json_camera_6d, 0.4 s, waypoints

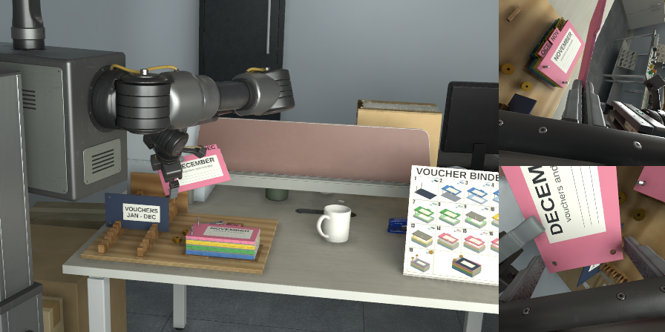R -228 28 1849, -14 48 87, 33 85 -42, 110. L -199 -19 1890, 63 72 -29, 15 -47 -87, 3. Base. Camera 1489, 3 -96 -27
{"right": {"position": [-0.228, 0.028, 1.849], "rotation": [0.935, -0.228, 0.271, 0.327, 0.848, -0.417], "gripper": 0.110}, "left": {"position": [-0.199, -0.019, 1.890], "rotation": [0.767, -0.501, 0.402, 0.146, -0.474, -0.868], "gripper": 0.003}, "base": [0.000, 0.000, 0.000]}

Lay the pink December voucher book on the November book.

{"right": {"position": [-0.228, 0.028, 1.849], "rotation": [0.932, -0.230, 0.279, 0.333, 0.847, -0.414], "gripper": 0.095}, "left": {"position": [-0.199, -0.020, 1.890], "rotation": [0.766, -0.501, 0.402, 0.145, -0.475, -0.868], "gripper": 0.000}, "base": [0.000, 0.000, 0.000]}
